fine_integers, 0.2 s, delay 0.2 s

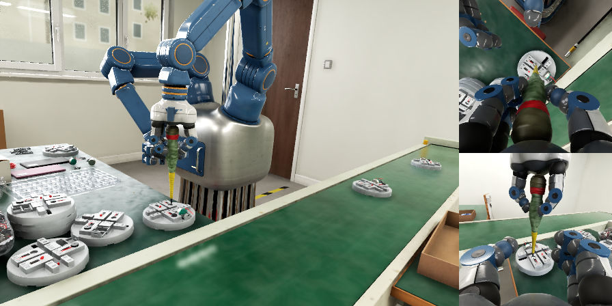R 425 204 133, 46 89 0, 89 -46 0, 48, tips 0 -36 116, 15 34 118, -15 34 118. L 469 292 180, 0 0 -100, -68 73 0, 19, tips 0 23 115, 16 -19 117, -16 -18 116. Camera 929 907 360, -71 -66 -24, -69 72 8
42479,20407,13332,-15492,-9443,-15482,4787,0,-3604,11584,1516,3438,11766,-1515,3447,11782,46859,29189,17985,11435,-29235,30,1880,0,2329,11455,1578,-1870,11653,-1579,-1753,11568

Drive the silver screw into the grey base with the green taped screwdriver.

42465,20393,13365,-15491,-9444,-15481,4834,0,-3597,11550,1516,3450,11760,-1515,3459,11776,46918,29198,18069,20384,-23870,40,405,100,1060,10888,281,-578,10767,-385,-938,10991
